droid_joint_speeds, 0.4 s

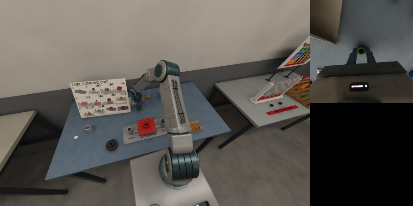R joints 12 55 31 96 -40 41 23, 593 94 23, 0 0 -100, 29 -96 0, 27. Torso joints 600. Base. Camera -1 127 759, 63 -19 -75, -29 -96 0

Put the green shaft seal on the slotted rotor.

[0.14, -0.50, 0.11, 0.52, 0.16, -0.06, 0.24, 0.85, 0.000, 0.000, 0.000, 0.000]
